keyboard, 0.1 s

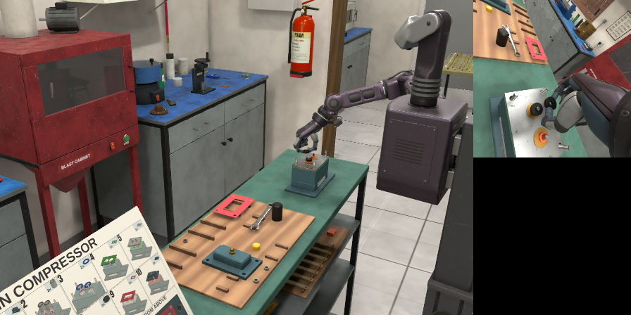R 247 640 1548, 1 100 0, -99 1 -17, 10, tips 14 23 90, 15 54 92, 6 37 54, -8 35 49, -18 35 44. Base. Camera 775, 0 39 92, 100 0 0

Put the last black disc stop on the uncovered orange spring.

> d9 f2 w9 e2 x10
